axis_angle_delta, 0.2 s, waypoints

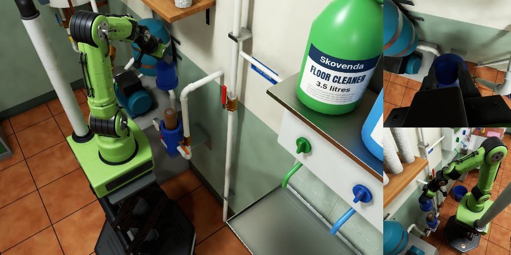R 358 199 570, 51 23 -83, 42 -91 0, 39. Camera -140 -805 1371, 35 57 -74, 83 -56 -5

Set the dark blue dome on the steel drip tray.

position: -2.9 -2.5 3.6; rotation: -0.02 0.01 -1.00 3.0; gripper: 2.9
